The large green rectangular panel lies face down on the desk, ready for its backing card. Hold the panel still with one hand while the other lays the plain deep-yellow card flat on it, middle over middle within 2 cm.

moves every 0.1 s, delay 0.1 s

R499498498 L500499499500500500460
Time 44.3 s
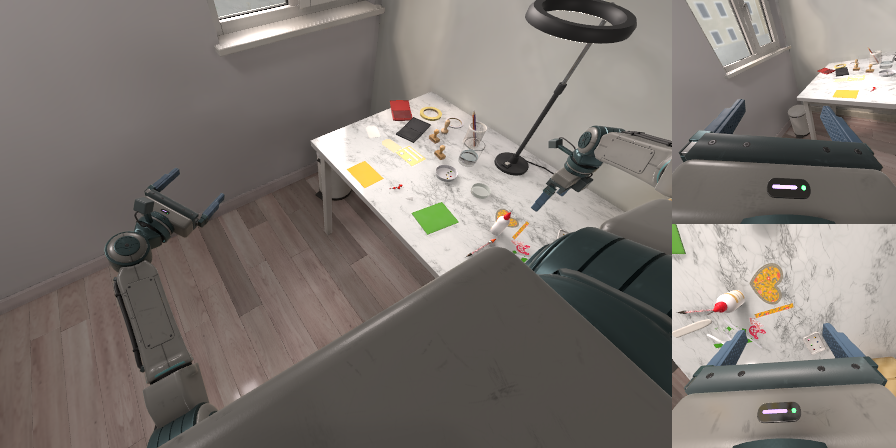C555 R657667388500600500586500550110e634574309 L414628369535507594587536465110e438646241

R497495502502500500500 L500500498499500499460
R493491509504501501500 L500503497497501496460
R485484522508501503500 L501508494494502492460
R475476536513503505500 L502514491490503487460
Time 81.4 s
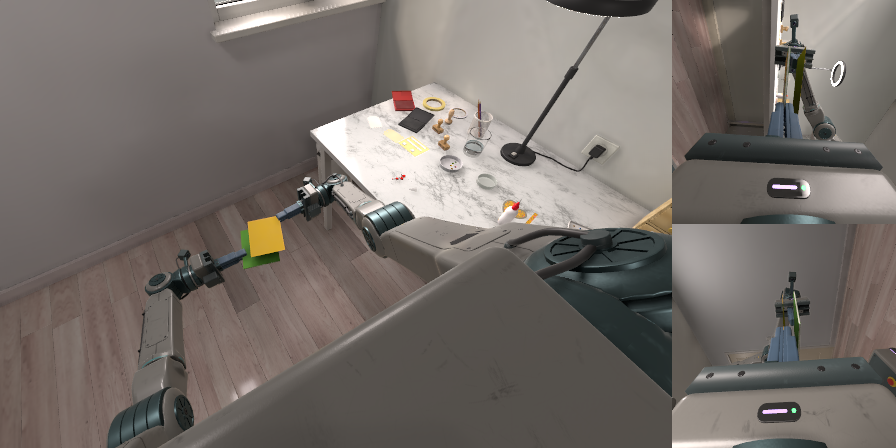C555 R454670374418500443500600500000e526624331 L434677349587500550500400500001e425642247

R499506492500500499500
R498510490
R497512489
R497510490
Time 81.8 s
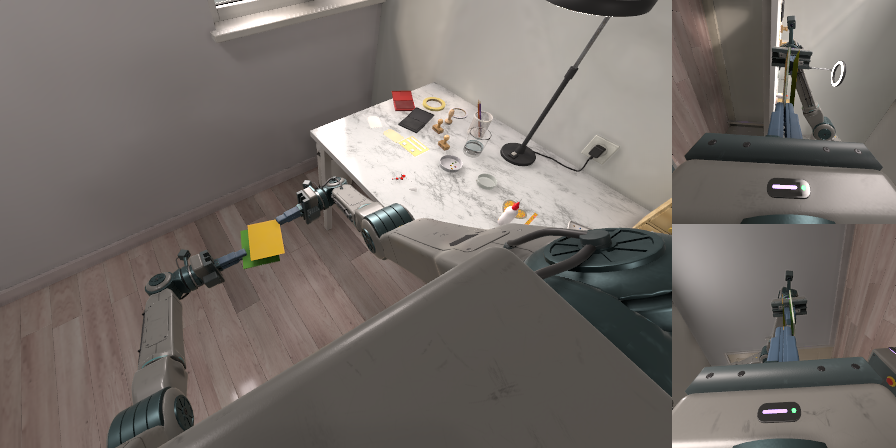C555 R453673372418501443501600500000e525624331 L434677349587500550500400500001e424642247

R498507492
hold
hold
hold
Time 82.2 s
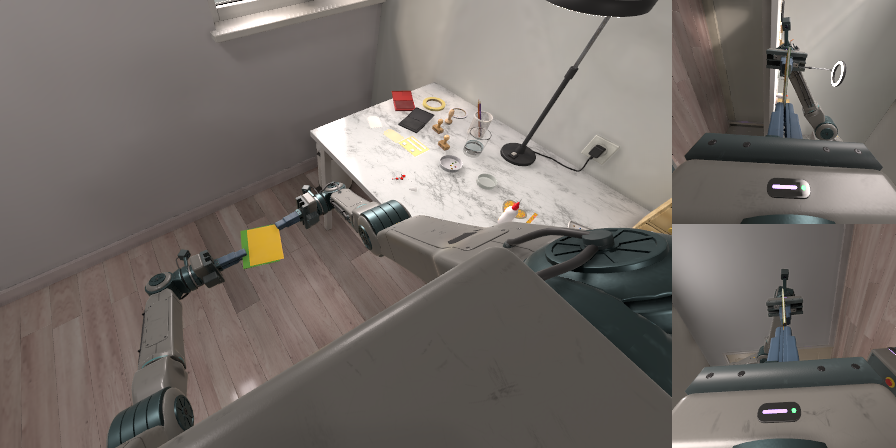C555 R453676370418500443501600500000e523623332 L434677349587500550500400500001e425642247

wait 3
R500497497
hold
R500497497
hold
hold
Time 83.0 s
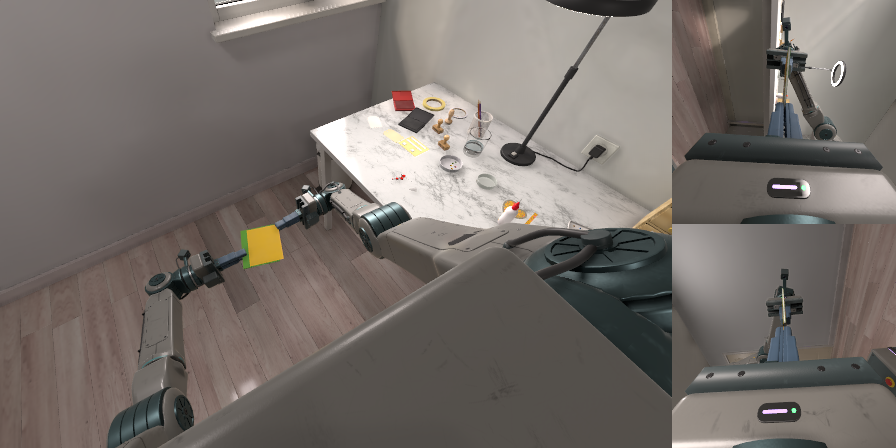C555 R452676370418501443501600500000e524624331 L434677349587500550500400500001e424642247

hold
R500498498500500500530
hold
hold
hold
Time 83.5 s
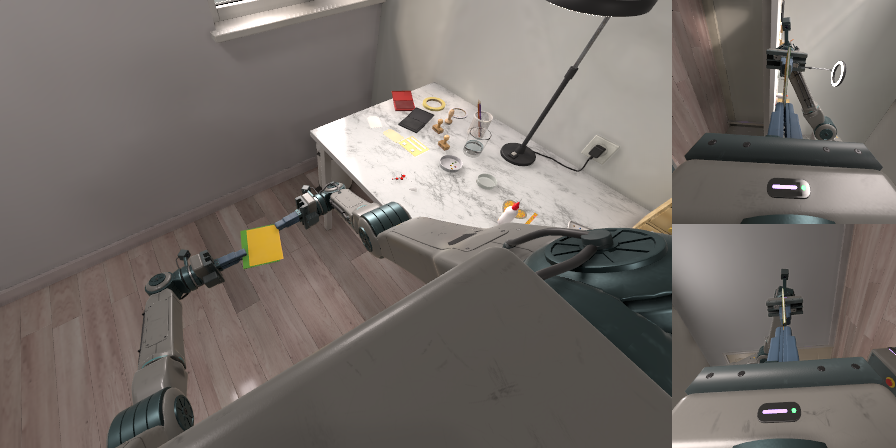C555 R452676370418501443501600500000e523624331 L434677349587500550500400500001e424642247

hold
R501497498
hold
hold
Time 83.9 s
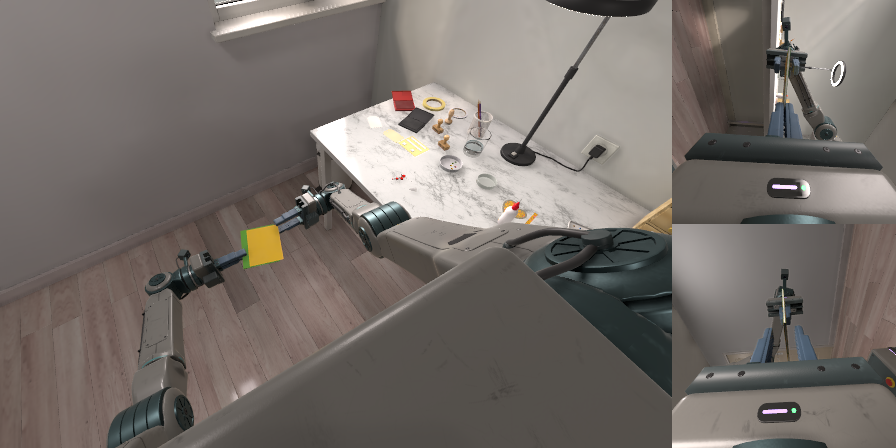C555 R452676370418501443501600500030e523624331 L434677349587500550500400500001e424642247

hold
R500499497501503500500
R499499494501507500500
R499499488500513500500
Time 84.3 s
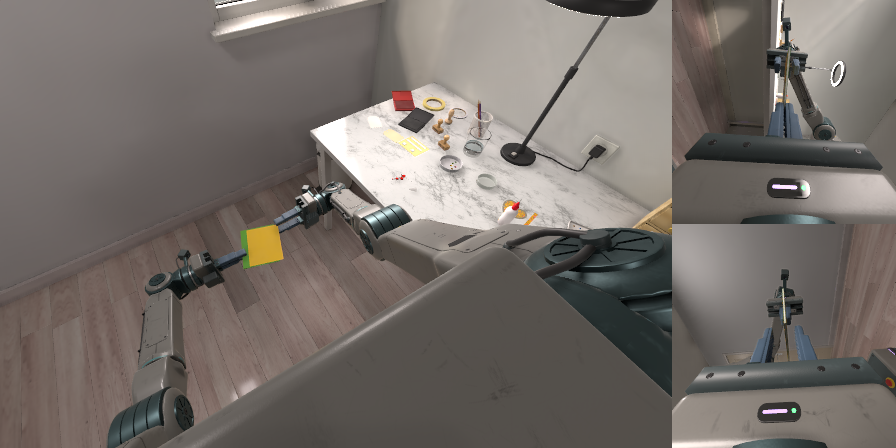C555 R452676370417501444501600500030e524625330 L434677349587500550500400500001e425642246

R499497483500519500500
R500497480500523500500
R500497479500525501500
R499498479500526501500
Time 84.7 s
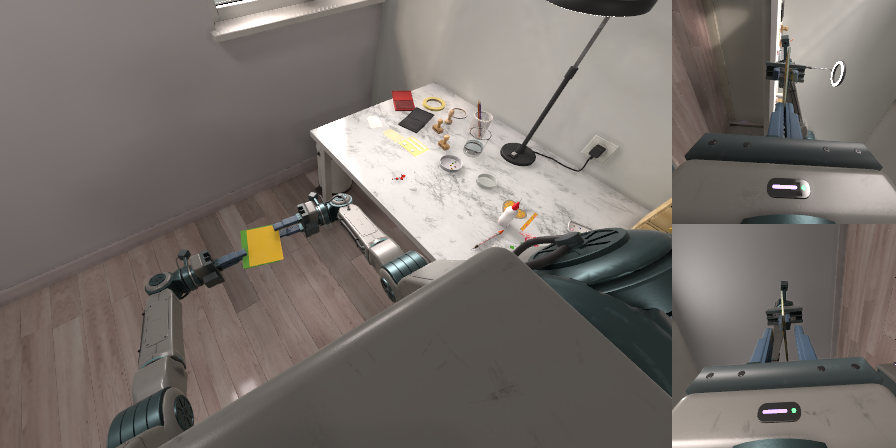C555 R452676365408502462502600501030e535641311 L434676349587500550500400500001e424642247

R499498480500526501500
R500498480500526501500
R501498481500526501500
R501499480500526501500
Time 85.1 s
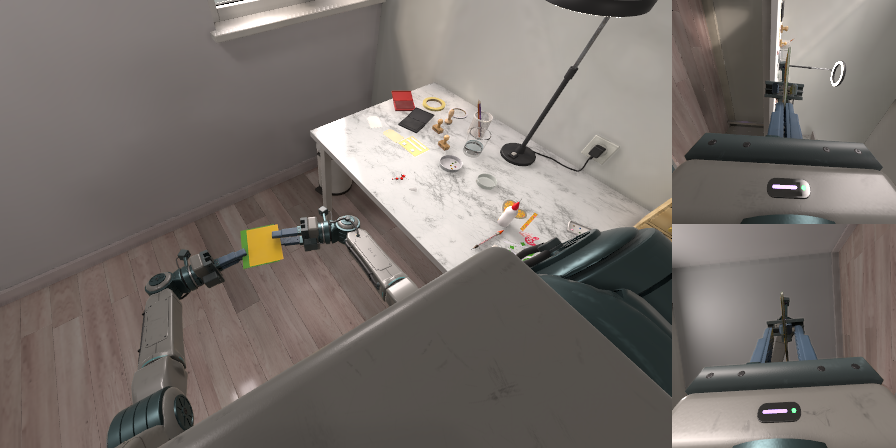C555 R452676359401502490502600501030e545651289 L434677349587500550500400500001e424642247

R502499481500526501500
R503499481500526501500
R503499481500526501500
R503499480500526501500
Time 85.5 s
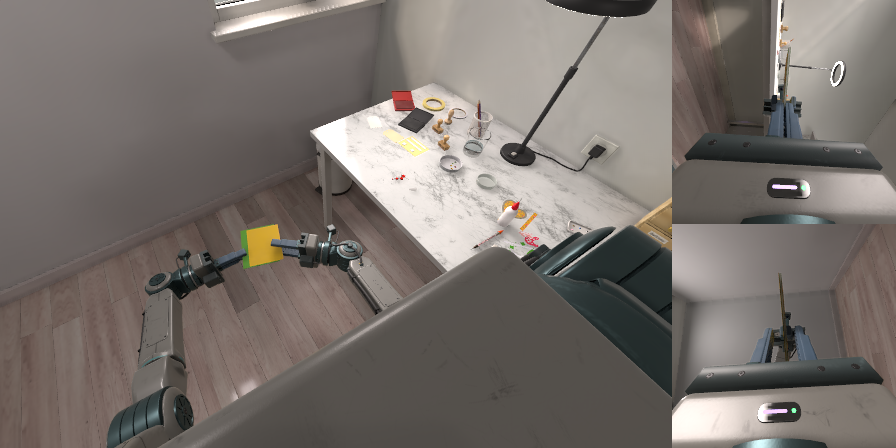C554 R452676353402501519501600500030e549654269 L434677349587500550500400500001e424642247

R503499480500526500500
R504499480500525500500
R504499481500524500500
R504499484500520500500
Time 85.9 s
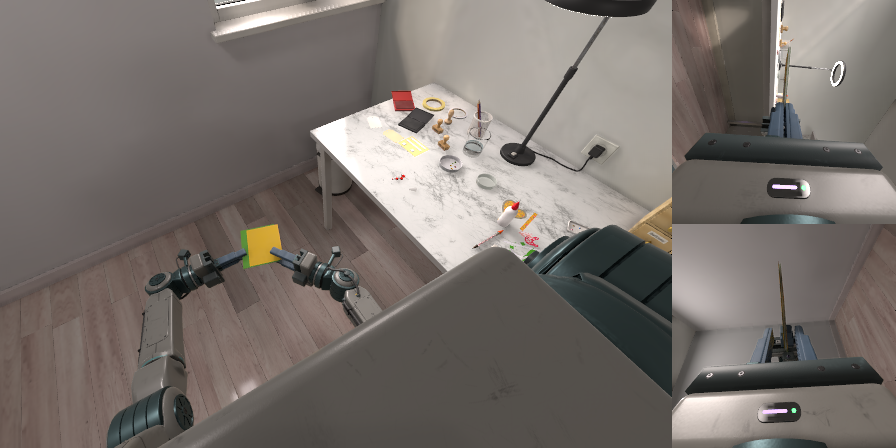C554 R453676347411501546501600500030e547654249 L434677349587500550500400500001e424642247

R503500488500515500500
hold
hold
R501499499
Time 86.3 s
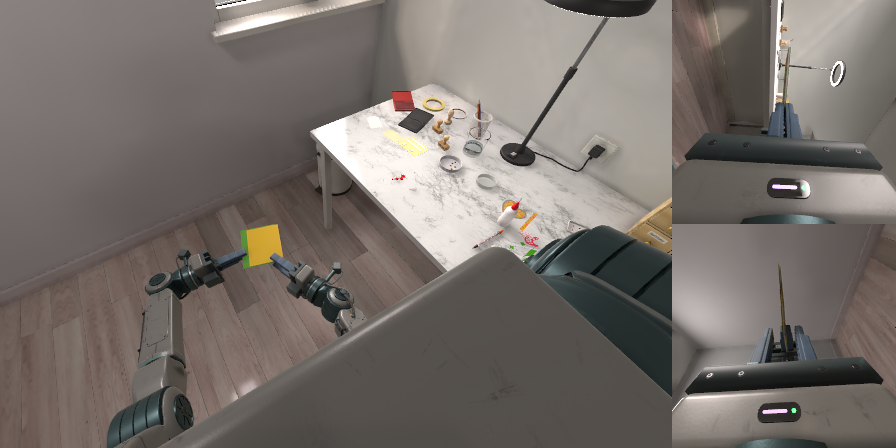C554 R454676344420501560501600500030e542651236 L434677349587500550500400500001e424642248

hold
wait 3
R500499500
R500499501
hold
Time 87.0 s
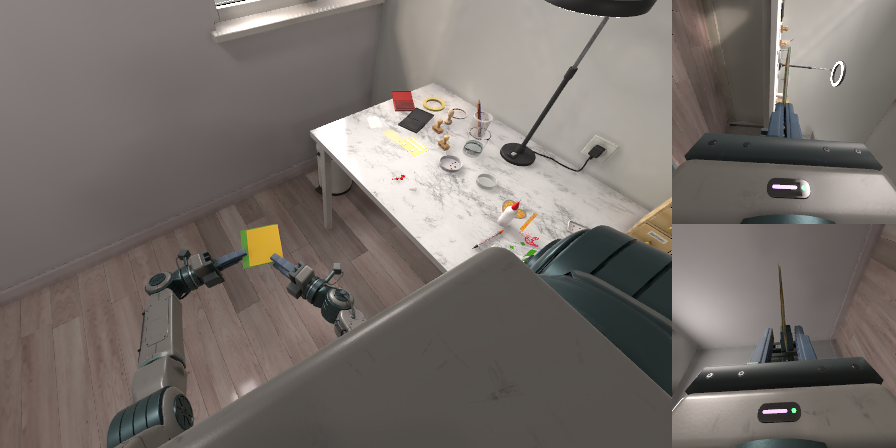C554 R454676344420501560501600500030e542651236 L434677349587500550500400500001e424642247

hold
hold
R500499499500500500470
hold
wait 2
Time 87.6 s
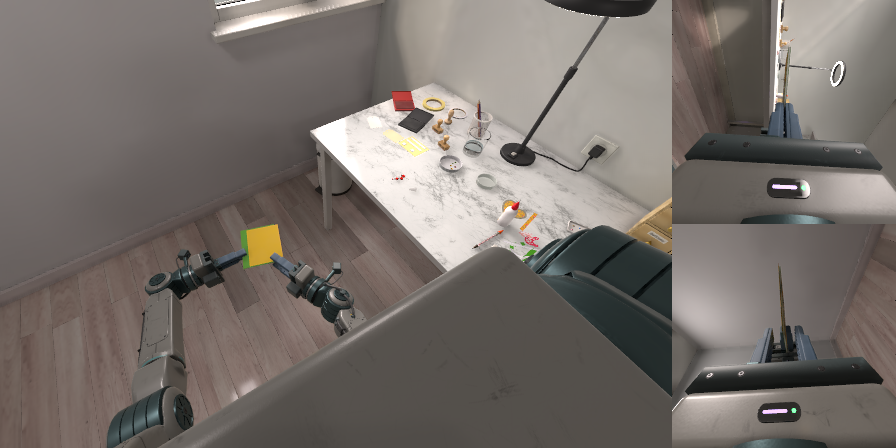C554 R454676344420501560501600500028e542651236 L434677349587500550500400500001e424642247

hold
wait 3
L501499499500500501528
hold
hold
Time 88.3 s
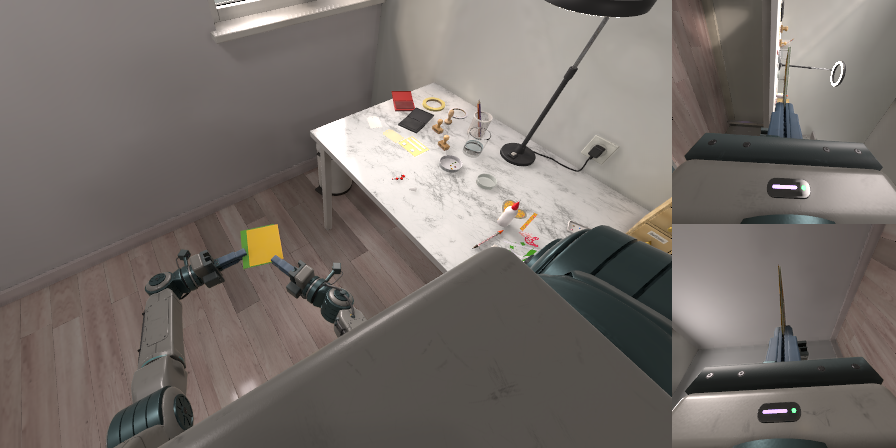C554 R454676344420500560500600500002e542651236 L434677349587500550500400500001e424642247

L500499499500500500500
L500498500
hold
hold
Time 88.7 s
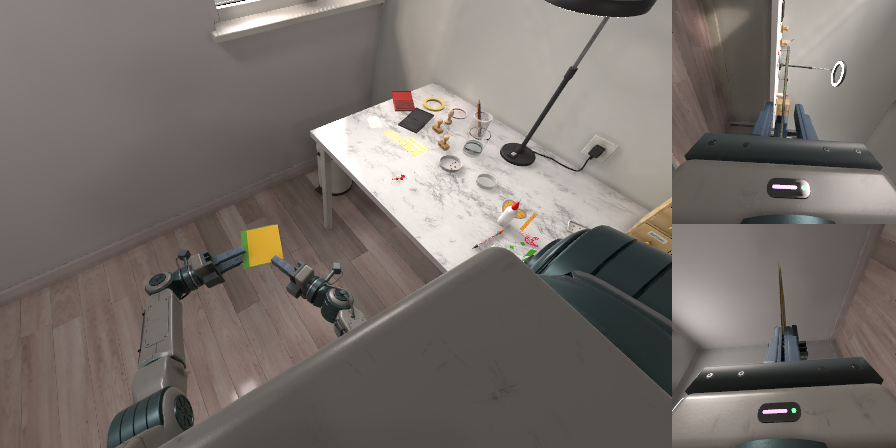C554 R454676344420501560501600500002e542651236 L434677349587500550500400500029e424642247

hold
R506499501500502501500 L496499496
R512499503501505501500 L491499493
R524499507502510502500 L482499488
